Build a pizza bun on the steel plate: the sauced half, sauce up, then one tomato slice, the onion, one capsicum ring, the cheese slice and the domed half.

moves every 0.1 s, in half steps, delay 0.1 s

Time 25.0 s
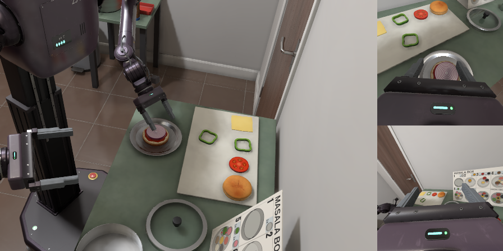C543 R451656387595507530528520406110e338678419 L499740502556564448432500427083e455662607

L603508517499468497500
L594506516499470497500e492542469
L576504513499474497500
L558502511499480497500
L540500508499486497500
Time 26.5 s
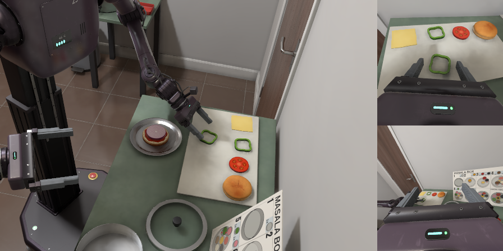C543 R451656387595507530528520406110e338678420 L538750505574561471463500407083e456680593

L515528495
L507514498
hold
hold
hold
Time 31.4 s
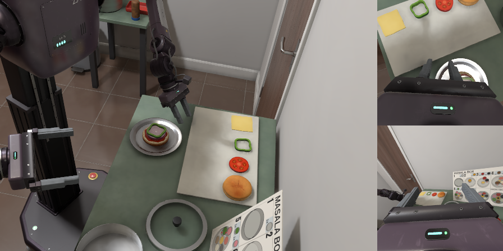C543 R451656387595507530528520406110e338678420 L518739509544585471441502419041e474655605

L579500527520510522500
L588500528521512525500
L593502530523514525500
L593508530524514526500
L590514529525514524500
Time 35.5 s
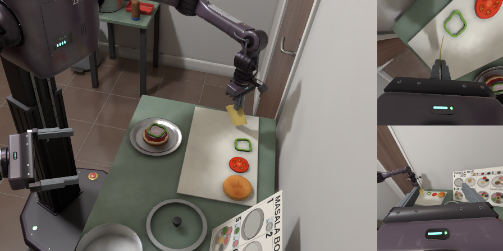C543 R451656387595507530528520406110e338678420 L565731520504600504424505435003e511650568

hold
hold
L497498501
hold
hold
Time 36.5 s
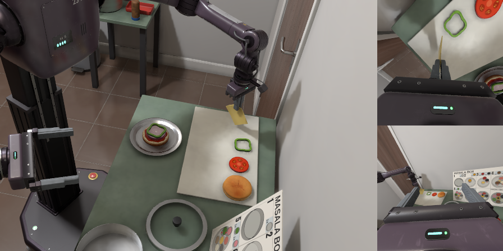C543 R451656387595507530528520406110e338678420 L565731520504600504424505436003e511650568

hold
L471498498e497492514
L441498491497502501500e493482530
L418498486497506501500e493472536
L403498485497506501500e494468534
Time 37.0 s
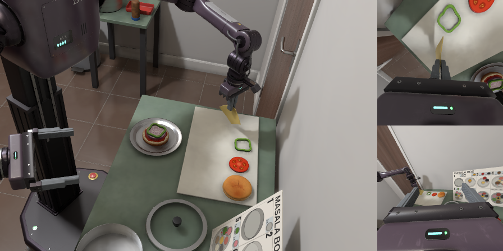C543 R451656387595507530528520406110e338678420 L556731519504600503423505436003e510648572

L395498484499506504500e494470528
L393500484499506504500e494478521
L396500483499506504500
L397500483499506504500
L397500483497506503500
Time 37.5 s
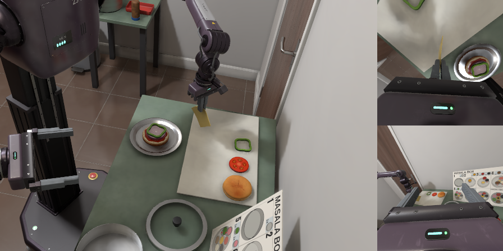C543 R451656387595507530528520406110e338678420 L528731514502600501419502441003e508641580

L397500485497506501500
L398500481499506502500e509498488
L404502477499506504500e516498470
L418506468e522502457
L429512461e527506444
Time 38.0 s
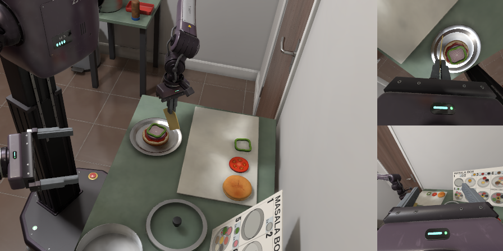C543 R451656387595507530528520406110e338678420 L500732508500600500416500445003e508642579

L441518463e522516442
L448526468e517518442
L457534478e512514449
L471538485e506516462
L479540488
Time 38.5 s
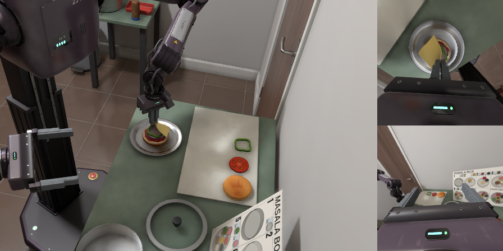C543 R451656387595507530528520406110e338678420 L486739499500600500416500445003e514645564

L484536492500500500533
L491520497
hold
hold
hold
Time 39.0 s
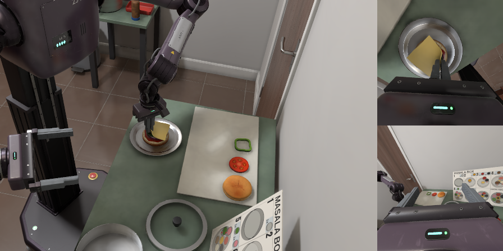C543 R451656387595507530528520406110e338678420 L483746498500600501417500445007e514650559

hold
hold
hold
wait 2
L500476504498500499540
L510454502494500498540
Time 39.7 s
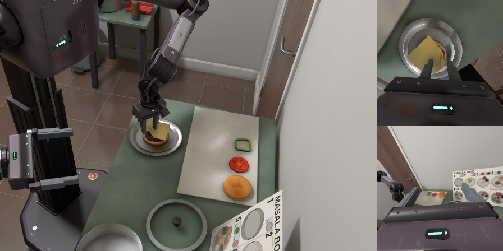C543 R451656387595507530528520406110e338678420 L483745498500600500416500445036e514649559

L537460482488496491540
L565478462480494486540
L581494449475494482540
L587504443473492479540
L590508442472492479538e494498515
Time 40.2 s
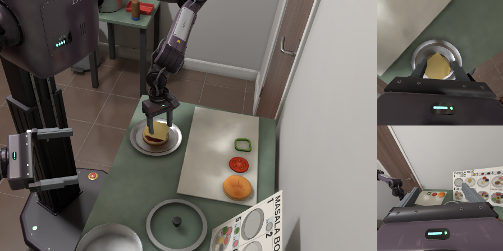C543 R451656387595507530528520406110e338678420 L496738490510599486419500442072e513645566

L589508443472492479500
L589506443472492479500
L587506443472492479500
L589506443472492477500
L589506443473492475500
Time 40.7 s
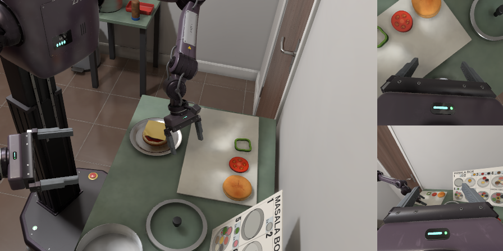C543 R451656387595507530528520406110e338678420 L521740473530588464423500436110e512646568

L587504445473492475500e504518472
L586504447475492476500
L581502449476494478500
L572502454478494479500
L558500464481494482500
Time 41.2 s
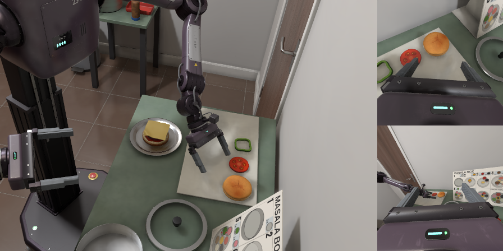C543 R451656387595507530528520406110e338678420 L546742458551569448428500430110e513652560

L543502471486496486500
L528500481491498490500
L517500489494498493500
hold
L500500500
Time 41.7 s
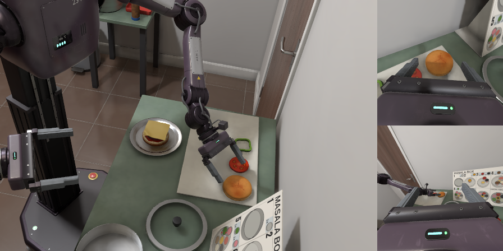C543 R451656387595507530528520406110e338678420 L557742450560556443431500428110e512657553

hold
hold
L508516495
L518534485
L521542482
L521542482500500500473
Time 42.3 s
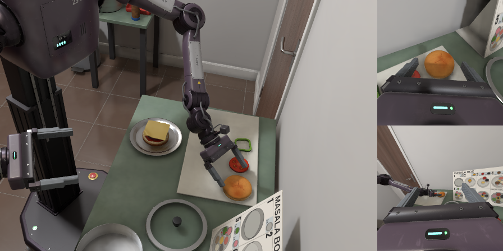C543 R451656387595507530528520406110e338678420 L560746448560556443431500428110e511659549

L516536485
L512528490
L505514498
L499502502
hold
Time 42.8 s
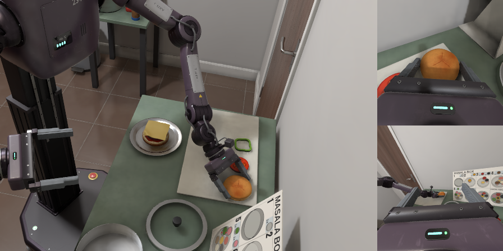C543 R451656387595507530528520406110e338678420 L564755444560556443431500428093e508665540

L499498502500500500497
L499498502
hold
hold
L499494502
L499476504
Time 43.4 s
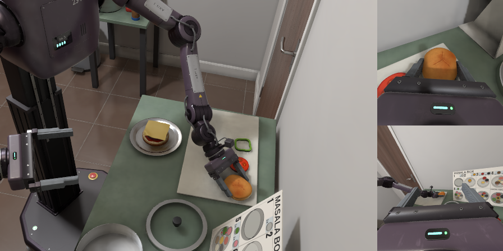C543 R451656387595507530528520406110e338678420 L564755444560556443431500428081e508665540

L499456504498500499503
L496446505
L493450508500500500500
L493468506
hold
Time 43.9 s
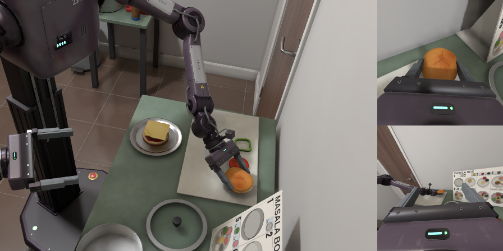C543 R451656387595507530528520406110e338678420 L563745445560555443431500427084e511660547

L499500502500500500497
L500500500
L497498501500500500496
L497498501500500500508
hold
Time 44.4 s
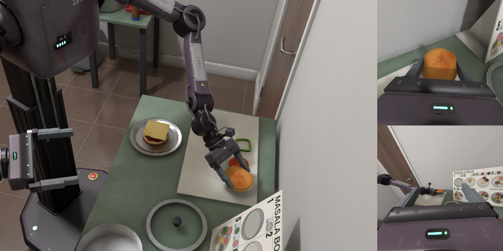C543 R451656387595507530528520406110e338678420 L563744445560556443431500427080e512659547

L499498502
hold
hold
L478496520e504490512
L454494536502500501500
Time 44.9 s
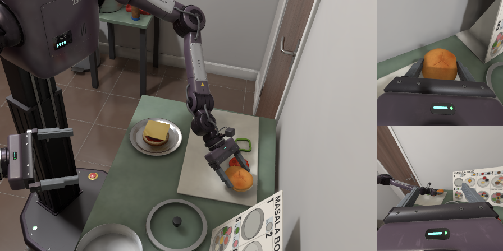C543 R451656387595507530528520406110e338678420 L562743445560556443431500427082e512659547

L436490551501500503500
L424490561501500503500
L419490564501500503500
L419490562503500503500
L419490562
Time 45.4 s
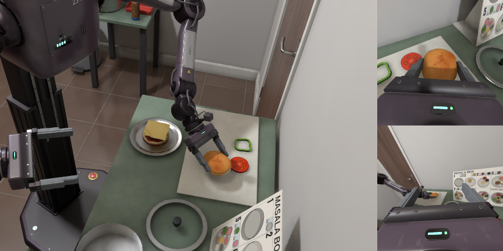C543 R451656387595507530528520406110e338678420 L542741460559558444431500427082e511655561

L418490561501500503500
L417492563503500503500
L419490564e487492534
L419492564501500503500e487494529
L419492562501500503500e483502530
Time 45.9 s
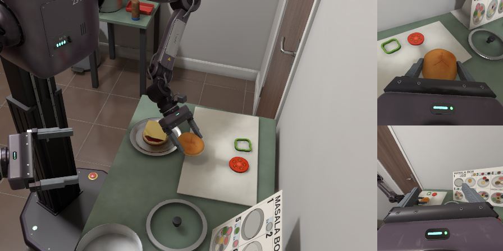C543 R451656387595507530528520406110e338678420 L520738478557561446431500427082e507652574

L418492561504500501500e472516536
L418490561504500501500e464522540
L419490562501500503500e463520535
L425494560e469520525
L444514543500500500500e474526512
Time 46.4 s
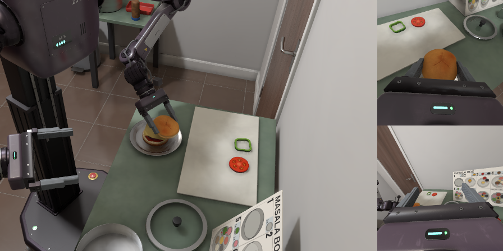C543 R451656387595507530528520406110e338678420 L497736495555565447431500427082e499655584

L465532525e478530502
L485542512e487528495
L496540505500500500528
L497522501
L499506502
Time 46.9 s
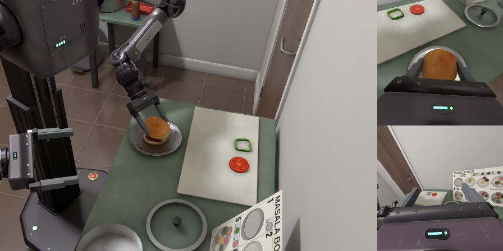C543 R451656387595507530528520406110e338678419 L491745500555565447431500428082e495662585

hold
hold
hold
hold
hold
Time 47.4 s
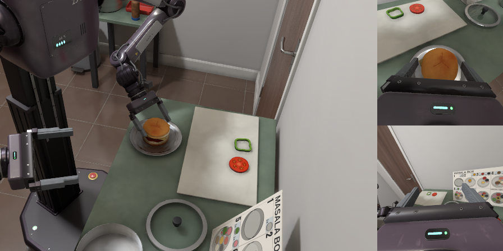C543 R451656387595507530528520406110e338678420 L491745500555565447431500428110e495662585

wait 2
L494476504
L493454506
L495436507
L497426503
L503430499
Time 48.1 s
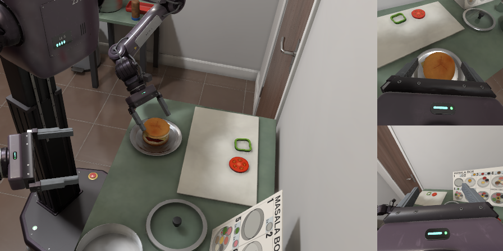C543 R451656387595507530528520406110e338678420 L490738500555565447431500428110e494658588

L506440496
L503464497
hold
hold
hold
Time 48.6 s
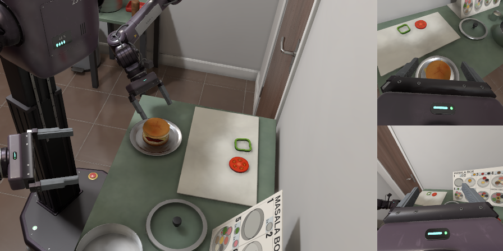C543 R451656387595507530528520406110e338678420 L491723500555565447431500428110e494652592

hold
hold
hold
hold
hold
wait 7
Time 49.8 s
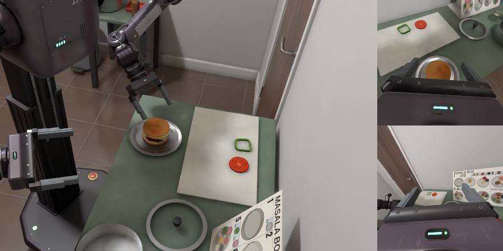C543 R451656387595507530528520406110e338678420 L491724500555565447431500428110e494653592

hold
hold
hold
hold
hold
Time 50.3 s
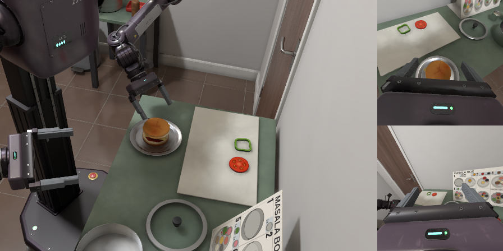C543 R451656387595507530528520406110e338678420 L491724500555565447431500428110e494653592

hold
hold
hold
hold
hold
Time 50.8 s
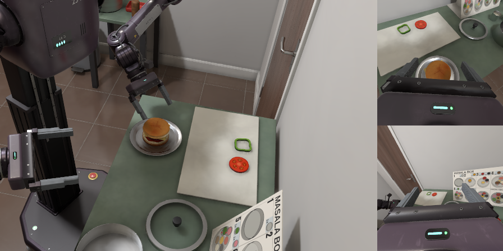C543 R451656387595507530528520406110e338678420 L491724500555565447431500428110e494653592

done
